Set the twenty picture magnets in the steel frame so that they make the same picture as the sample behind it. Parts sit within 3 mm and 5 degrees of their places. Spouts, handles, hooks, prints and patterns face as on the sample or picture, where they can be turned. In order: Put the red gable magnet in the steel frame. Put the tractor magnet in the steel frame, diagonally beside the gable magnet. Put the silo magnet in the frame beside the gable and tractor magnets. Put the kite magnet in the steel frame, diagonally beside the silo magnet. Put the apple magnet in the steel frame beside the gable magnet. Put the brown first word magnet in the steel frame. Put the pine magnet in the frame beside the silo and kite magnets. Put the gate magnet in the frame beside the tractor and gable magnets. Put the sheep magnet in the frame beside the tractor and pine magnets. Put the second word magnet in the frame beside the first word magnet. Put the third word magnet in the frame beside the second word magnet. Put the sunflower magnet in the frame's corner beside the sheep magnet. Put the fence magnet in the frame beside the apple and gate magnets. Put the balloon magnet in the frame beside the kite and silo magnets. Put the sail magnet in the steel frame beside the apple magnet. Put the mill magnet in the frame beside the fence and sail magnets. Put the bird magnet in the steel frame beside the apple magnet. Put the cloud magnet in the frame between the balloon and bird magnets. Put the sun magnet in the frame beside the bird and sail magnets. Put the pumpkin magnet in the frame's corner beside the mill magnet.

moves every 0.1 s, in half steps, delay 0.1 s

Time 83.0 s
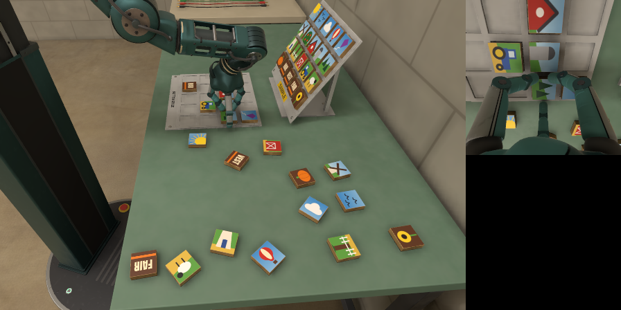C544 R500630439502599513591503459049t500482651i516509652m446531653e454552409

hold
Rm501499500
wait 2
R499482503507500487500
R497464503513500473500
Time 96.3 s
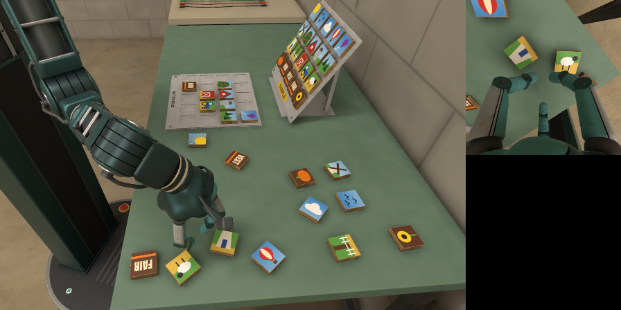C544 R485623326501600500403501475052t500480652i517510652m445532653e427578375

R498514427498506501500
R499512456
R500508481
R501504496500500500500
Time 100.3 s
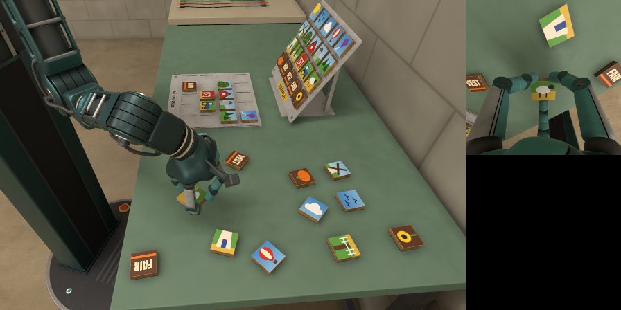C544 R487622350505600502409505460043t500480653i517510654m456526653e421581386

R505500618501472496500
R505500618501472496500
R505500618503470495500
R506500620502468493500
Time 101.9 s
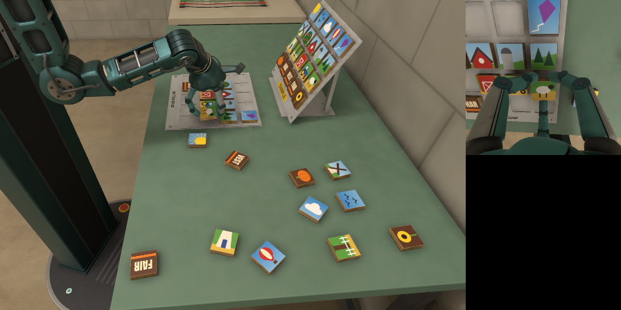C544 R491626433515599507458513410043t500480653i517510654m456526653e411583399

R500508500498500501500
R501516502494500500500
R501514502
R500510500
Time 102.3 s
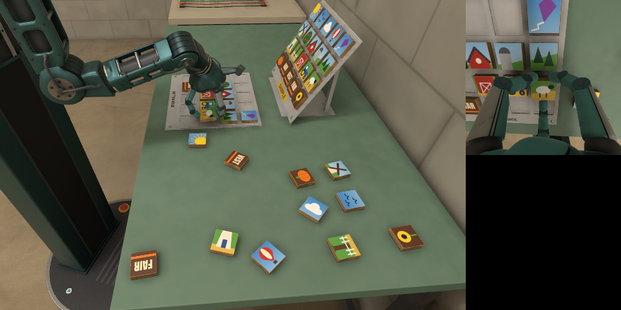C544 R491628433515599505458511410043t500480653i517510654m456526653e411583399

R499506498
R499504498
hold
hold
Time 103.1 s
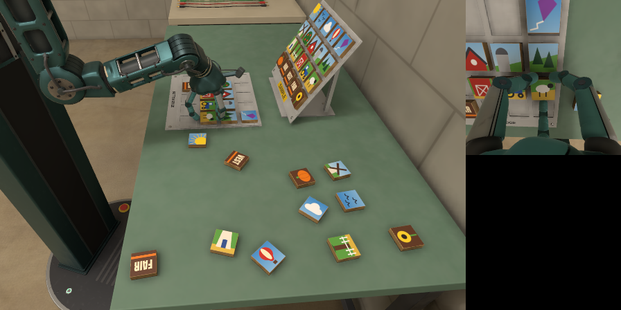C544 R491630433515599504458510410047t500480652i518511653m452528652e411583399

Rt500500501i499499500m492505500
Ri498499500
Rm499501500
Rm501499500
hold
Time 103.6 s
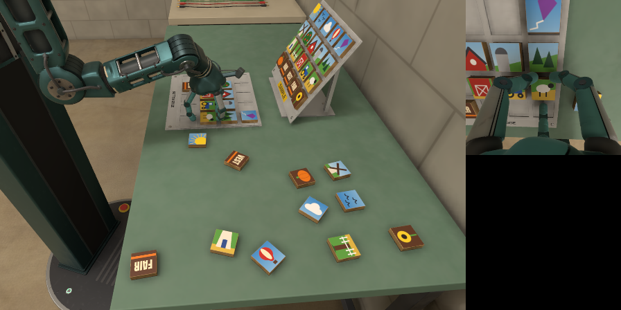C544 R491630433515599504458510410052t500480653i517510652m444532652e411583399

hold
R504492499
R506484498
R505476496
R505470490501504502500
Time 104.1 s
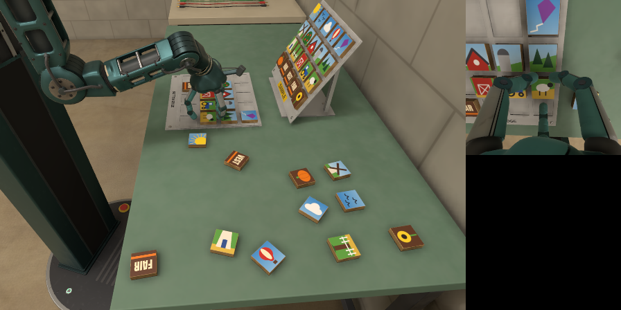C544 R491628433515599504458510410052t500480653i517510652m445532652e412583399

R513472473501512504500
R519478452500520506500
R530488428500528508500
R542496412500536508500
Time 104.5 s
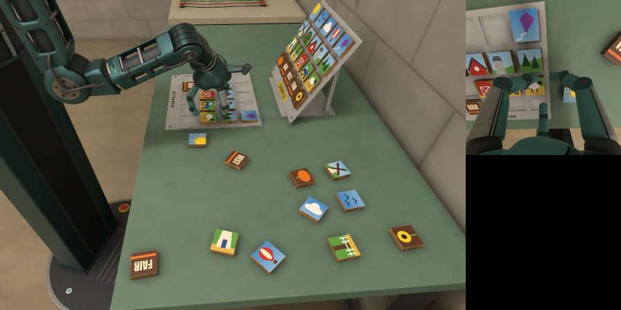C544 R495622425512599503448509415052t500480653i517510652m445532652e415583399

R547502402501540510500
R550504399501540510500
R549508401499536509500
R546512404496534508500
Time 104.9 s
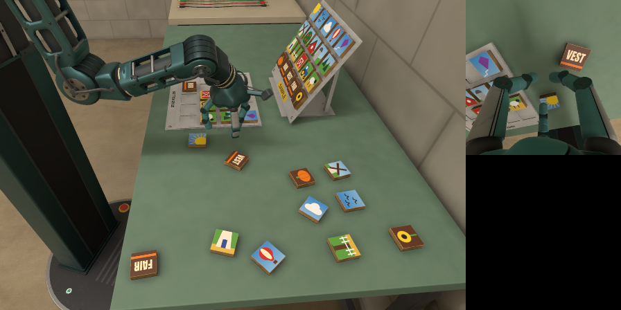C544 R505623403505600502425505434052t500480653i517510652m445532652e423582397

R538514419498528507500
R529514439497520505500
R518512463497512503500
R508510485498506501500
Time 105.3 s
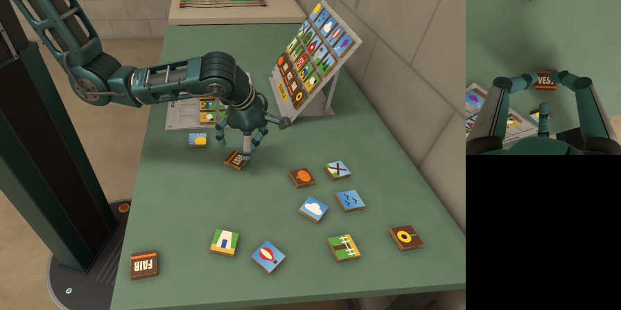C544 R512626387500600500414500449052t500480653i517510652m445532652e433579393

R503504495
hold
R500500500
hold
R498504501
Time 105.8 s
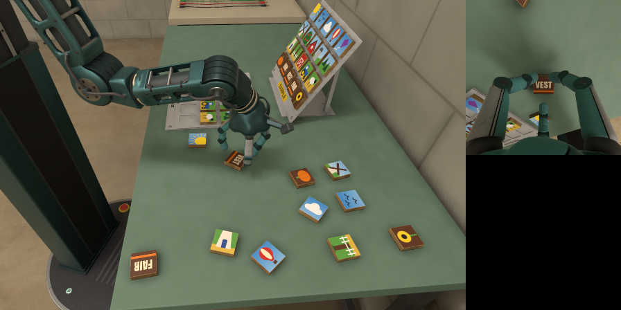C544 R513627386500600500413500451052t500480653i517510652m445532652e434579392

R498514501
R498526501
R498530501
R500524500
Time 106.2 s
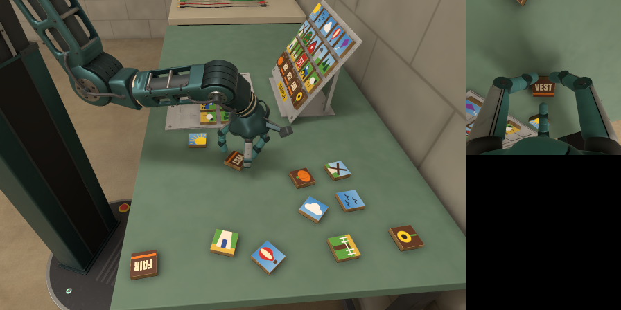C544 R513630386500600500413500451052t500480653i517510652m445532652e433579392

R500512500
hold
hold
Rm508495501
hold
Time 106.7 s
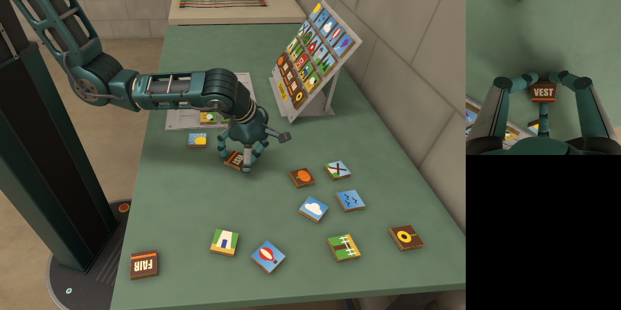C544 R513633386500600500413500451052t500480653i517510652m445532652e433579392

Rm508495500
Rm508495500
Rm508495500
Rm508495500
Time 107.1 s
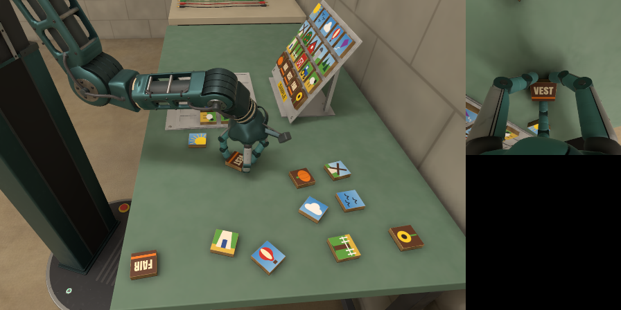C544 R513633386500600500413500451045t500480653i517510652m454527653e433579392

Rt500500499m508495499
Ri499499500
Ri498499500
Rt500501499
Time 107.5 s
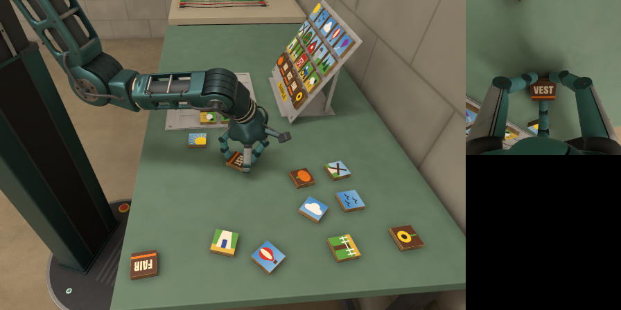C544 R513633386500600500413500451044t500480652i518510653m456525653e433579392

Rt500502499i497498499
Rt500502500
hold
R500490500
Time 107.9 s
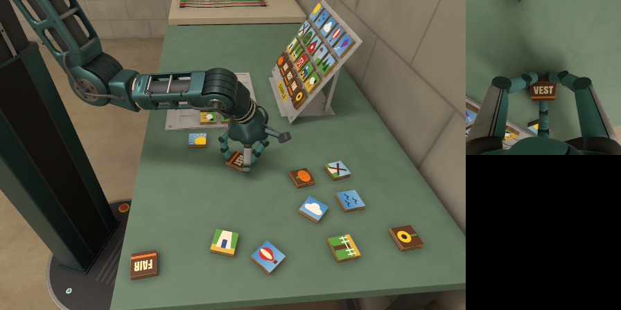C544 R513633386500600500413500451044t500480652i517510653m456525653e433579392

R498478501
R499466503
R495458510
R487460527502496499500
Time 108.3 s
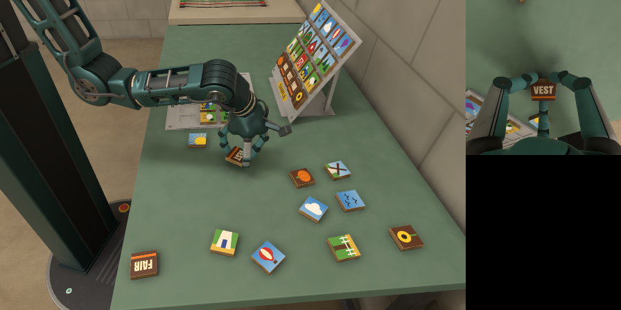C544 R512628386500600500413500451044t500480653i517510653m456526653e433579392

R475472548501492497500
R464484568501488496500
R455494583501484496500
R451500593503482495500
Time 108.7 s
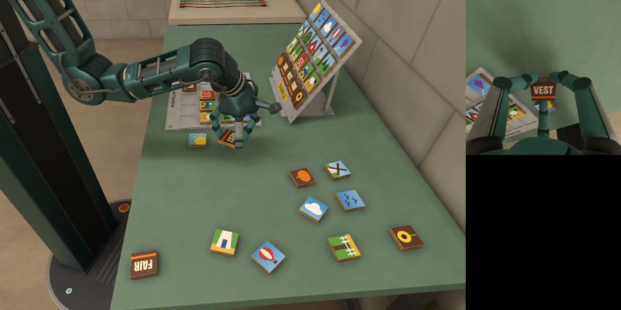C544 R506622398503600501417503444044t500480653i517510653m456526653e428581395

R450502595503480495500
R450500595503478495500
R450500595503476495500
R450500595502476493500
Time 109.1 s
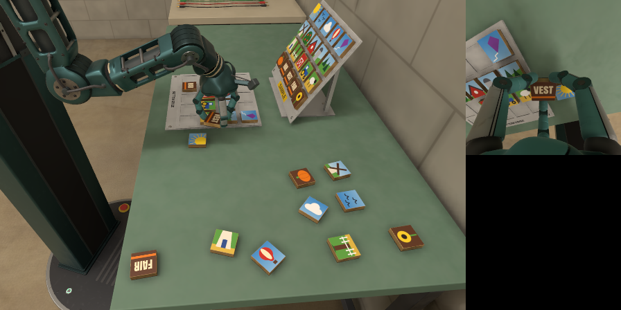C544 R494622422507600502429507430044t500480653i517510653m456526653e414583399

R450500595502476493500
R450502595501474496500
R450504595501474496500
R452506595502476493500
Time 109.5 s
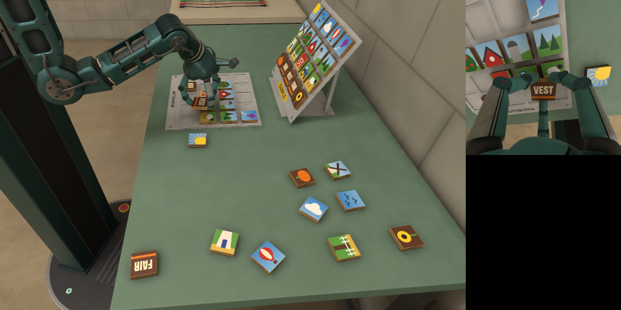C544 R483623443511599504444510418044t500480653i517510653m456526653e409583399

R453512590502476493500
R460516573501480496500
R469516556501486497500
R483512534501492497500
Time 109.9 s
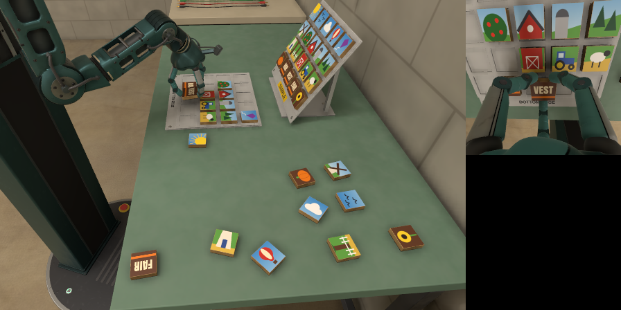C544 R474626460515599506457512411044t500480653i517510653m456526653e408583399

R493510517
R497504505
hold
hold
R503508501499500503500
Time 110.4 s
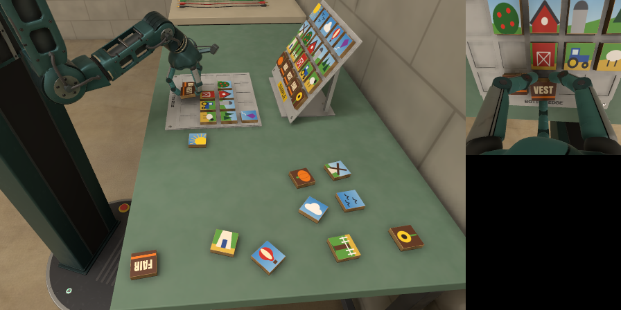C544 R473627462515599506458512410044t500480653i517510653m456526653e408583399

R504514501497502505500
R504514501
R502510499
hold
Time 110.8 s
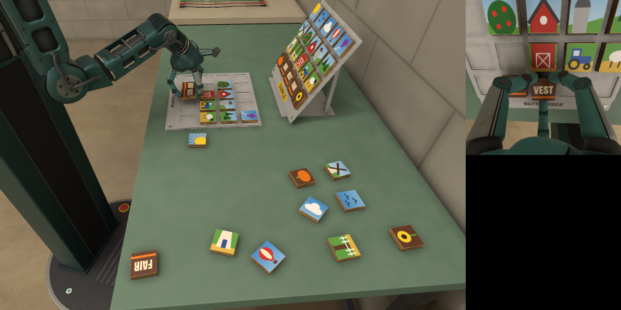C544 R473629462513599505457510410044t500480653i517510653m456526653e409583400

R499502498
hold
hold
hold
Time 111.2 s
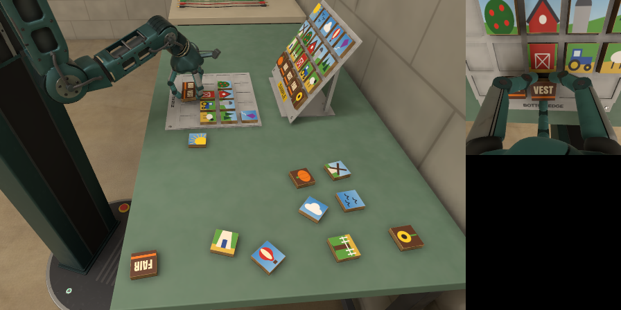C544 R473630462513599505457511410044t500480653i517510653m456526653e409583400

Rt500501500i500500499m492505500
hold
Rm492505500
Rm492505499
Rt500499500m493504499
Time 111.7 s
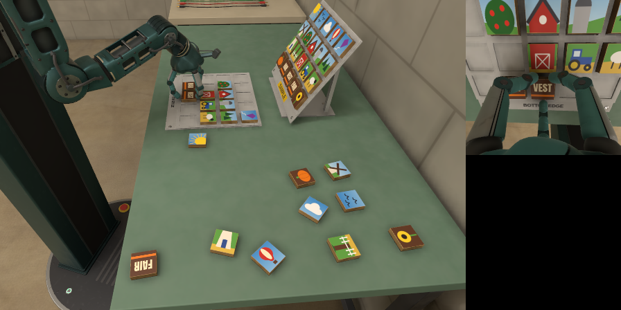C544 R473630462513599505457510410048t500481653i517510652m449529653e409583400

Ri500500501m497502500
hold
Rm501499500
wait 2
R504492499
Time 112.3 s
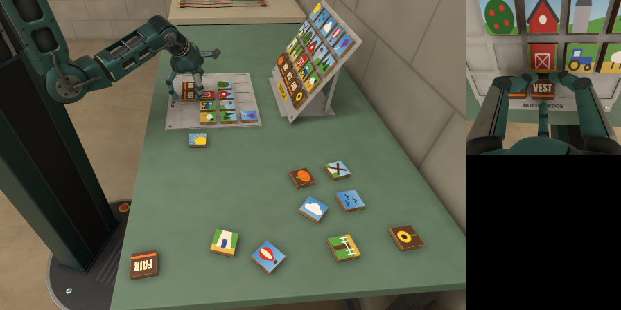C544 R473630462513599505457510410052t500480653i517510653m445532652e409583400

R506484498
R505476496500502500500
R501470489
R498472467500506500500
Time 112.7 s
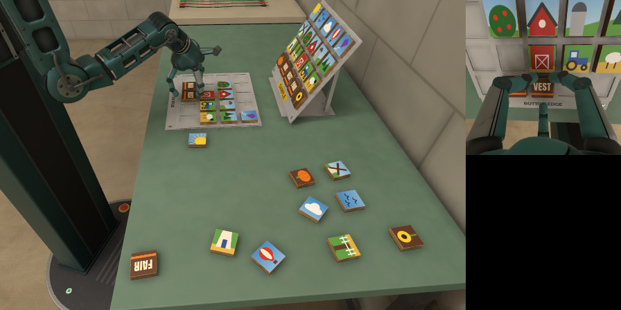C544 R474627462513599505457510410052t500480653i517510653m445532652e410583400

R496480440501512502500
R498488413501518504500
R500496393501524504500
R501500382501528504500
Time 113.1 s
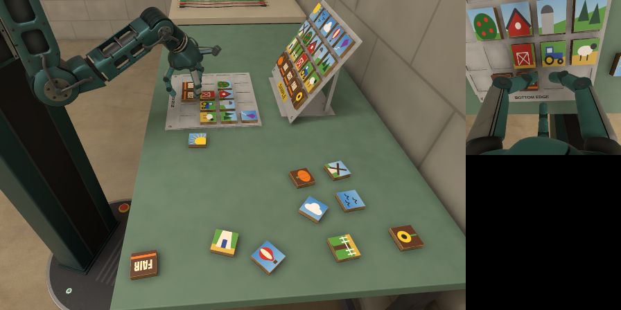C544 R474622449512599505449511414052t500480653i517510653m445532652e404583396

R498500379501532504500
R496500380502536506500
R496502378502540506500
R493502376499542504500
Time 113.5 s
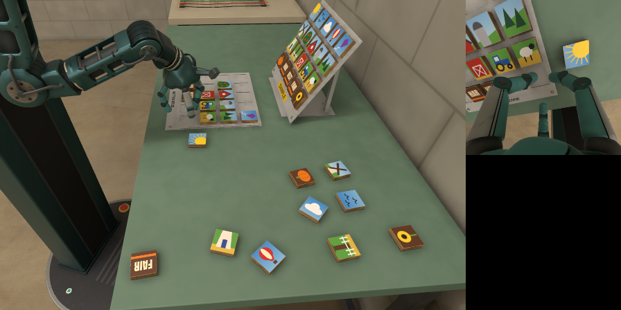C544 R473622423510599505430510429052t500480653i517510653m445532652e392582395

R493500376499544504500
R491502377500546506500
R491500377499548504500
R491500375499548504500
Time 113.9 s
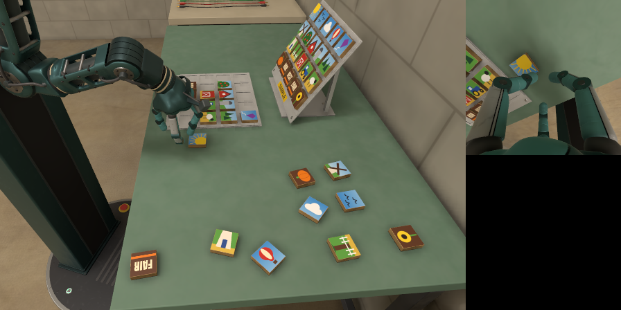C544 R471622396507600504410508456052t500480653i517510653m445532652e389581403

R489502376499546504500
R489502376499544504500
R489500376499542504500
R489500376498538507500
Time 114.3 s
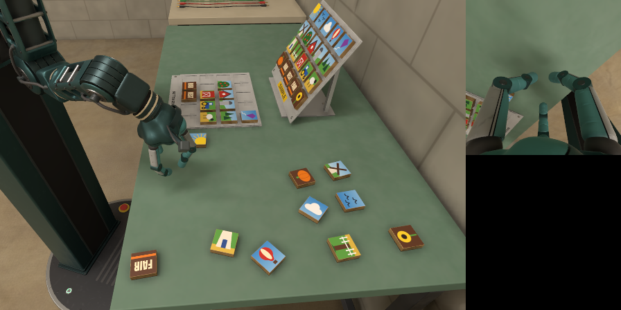C544 R469622369506600503401506490052t500480653i517510653m445532652e398583406

R489500376498534507500
R489502376497530505500
R489502378497526503500
R490506380497524503500
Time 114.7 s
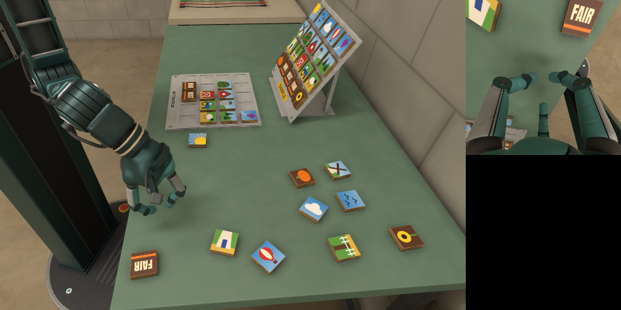C544 R466622339503600502402502519052t500480653i517510653m445532652e412583392

R490512386497520505500
R492514406497514503500
R495514428499508503500
R497514457498504501500
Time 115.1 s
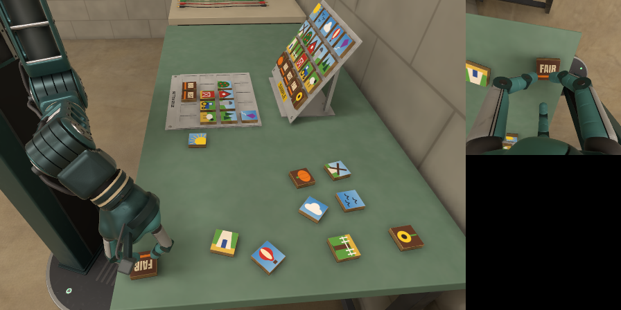C544 R464625318501600501405500531052t500480653i517510653m445532652e417581380

R500510479498502501500
hold
hold
hold
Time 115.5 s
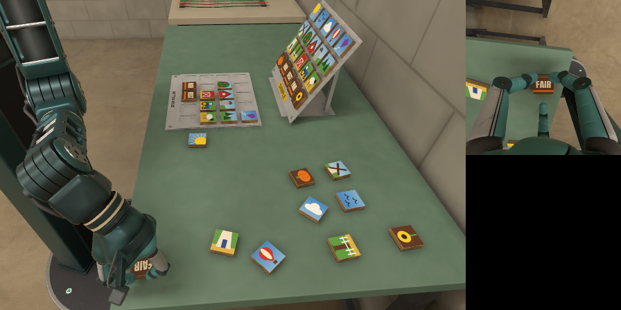C544 R463627311500600501406500533052t500480653i517510653m445532652e418580376

hold
R500516500
R501530502
R501528502
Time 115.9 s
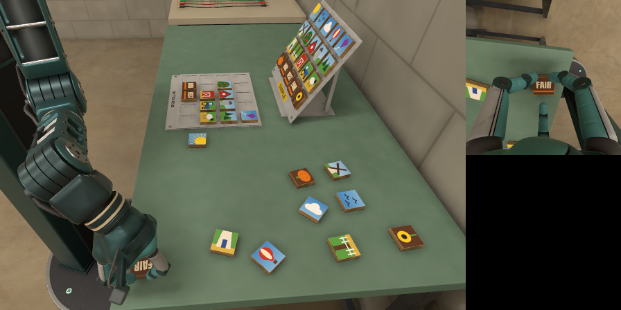C544 R463628312500600500406500533052t500480653i517510653m445532652e418580376

R501522502
R498512501
R500504500
hold
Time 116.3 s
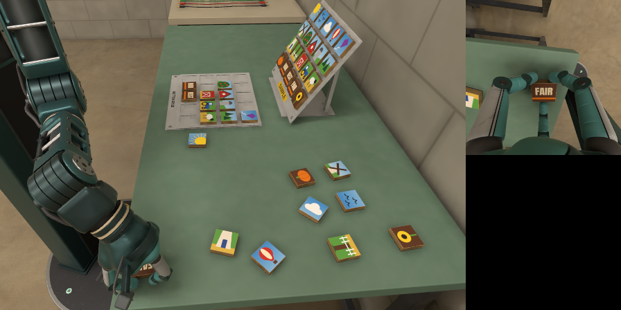C544 R463633312500600500406500533052t500480653i517510653m445532652e418580377

hold
Rm508496501
hold
Rm508495501
Rm508495500
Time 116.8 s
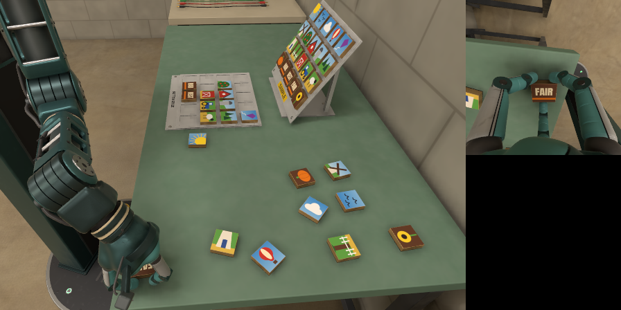C544 R463633312500600500406500533047t500480653i517510653m451528653e418580377

Rm508495500
Rm508495500
Rt500501500i500500499m508495499
hold
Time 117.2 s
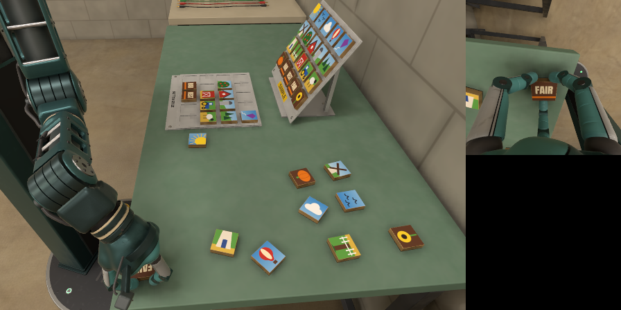C544 R463633312500600500406500533044t500480653i517510653m456526653e418580377

Rt500502499
Ri499499499
Rt500502499
Ri498499500
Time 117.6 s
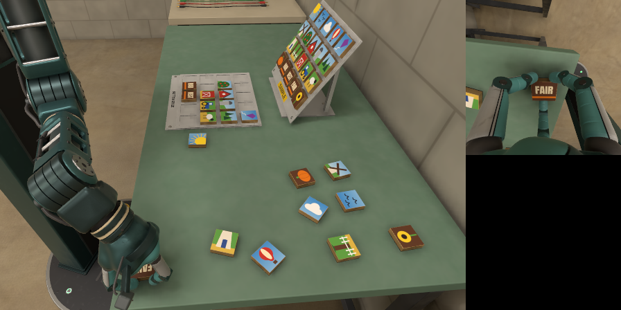C544 R463633312500600500406500533044t500480652i518510652m456525653e418580377

R500498500
R500488500
R500478500
R499466504500498500500
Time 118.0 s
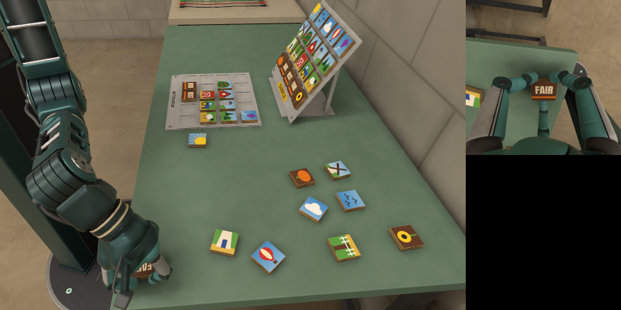C544 R463631312500600500405500533044t500480652i517510653m456526653e418580377

R500458513
R502462535499496498500
R506470559501492497500
R510484585501486497500
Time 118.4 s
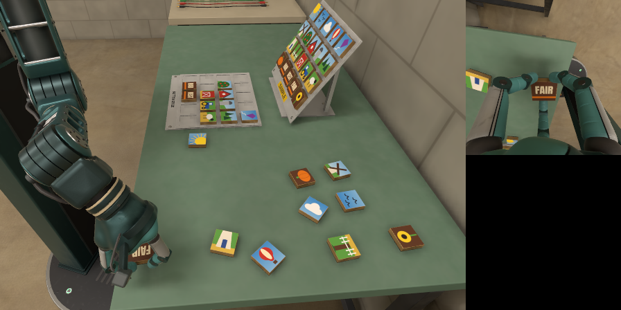C544 R464623319501600500404501529044t500480652i517510653m456526653e417581381

R511496603501480497500
R513500615501476497500
R514500619503472495500
R514500619503468495500
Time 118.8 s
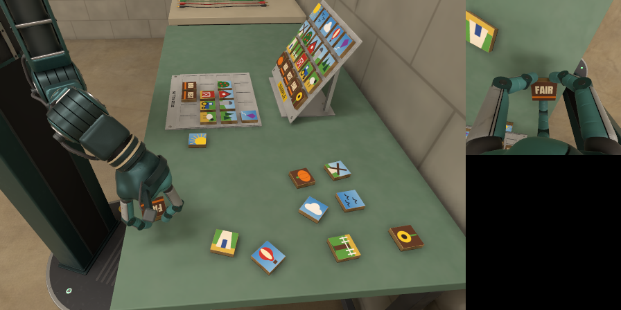C544 R466622341503600500401503514044t500480652i517510653m456526653e412583392

R514500619501466496500
R516502619501462496500
R516502619503458495500
R515500621503456495500
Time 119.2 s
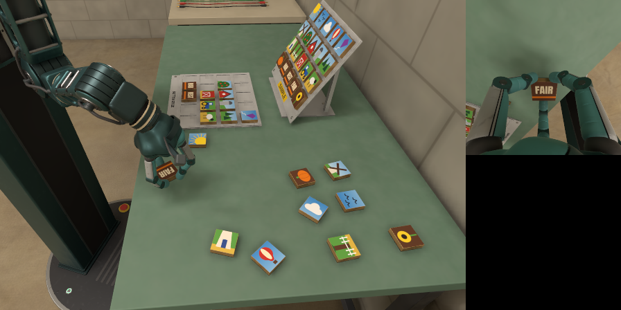C544 R470622367506600502401506487044t500480652i517510653m456526653e401583404

R514500619500454494500
R514500619500452494500
R512500620500452494500
R512500620498452494500
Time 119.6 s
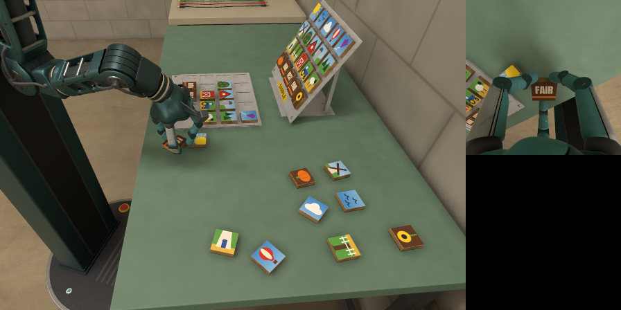C544 R473622397509600503414509449044t500480652i517510653m456526653e390582403

R510502620498454494500
R508502621500456494500
R508504621500458494500
R506508620500460494500
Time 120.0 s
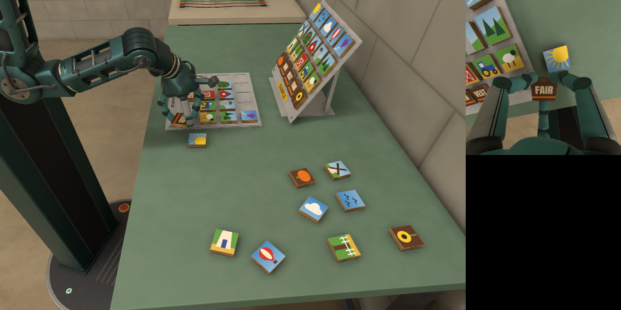C544 R474622420512599504434511426044t500480652i517510653m456526653e391582397

R502512615500464494500
R502516596500472494500
R502516573499480496500
R500514546500488500500
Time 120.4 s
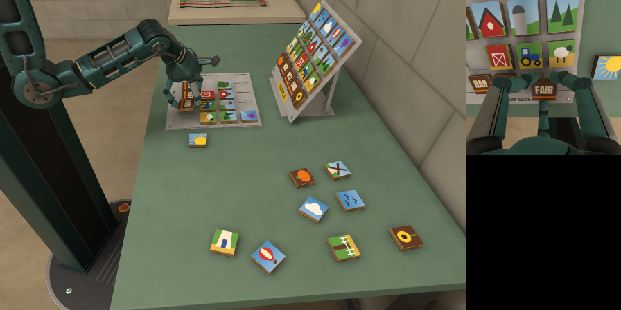C544 R474625442515599505454512412044t500480652i517510653m456525653e399583394

R501508523502494499500
R500504508
hold
hold
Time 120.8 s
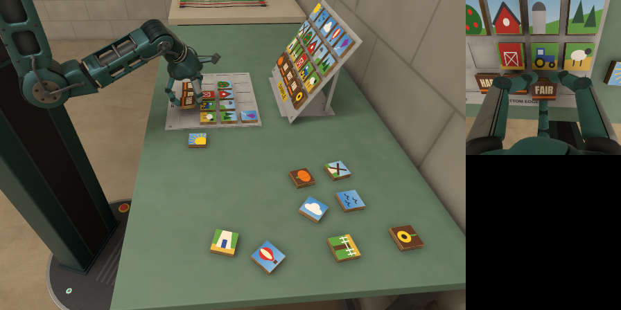C544 R474627447515599506458512410044t500480652i517510653m456526653e402583395

hold
R502508499501500502500
R503516501499500504500
R503514501
R503510501
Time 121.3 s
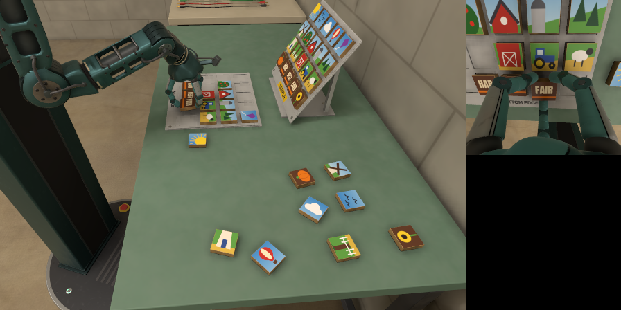C544 R474629447513599506458511410044t500480652i517510653m456526653e403583395

R502506499
R499502498
R499502498t500501500i500500499
hold
